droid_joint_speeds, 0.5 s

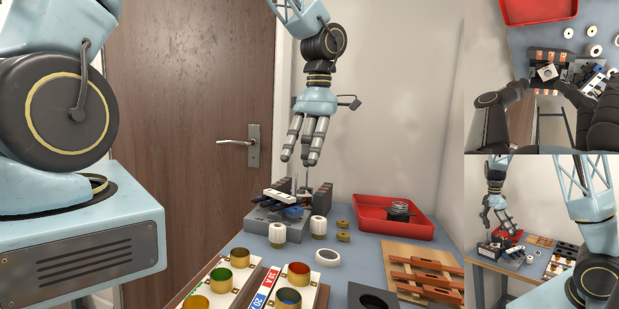R joints -30 22 -31 115 18 49 140, 620 53 149, -2 5 -100, -88 -47 0, 48, tips 0 -37 176, 30 124 157, 0 35 178, -30 124 158. Torso joints 480. Camera 88 -397 264, 53 83 -17, 84 -54 0

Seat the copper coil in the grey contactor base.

[-0.21, -0.02, -0.06, 0.05, -0.12, -0.08, 0.33, 0.68, 0.000, 0.000, 0.000, 0.000, 0.000, 0.000, 0.000, 0.000, 0.000, 0.000, 0.000, 0.000, 0.000]
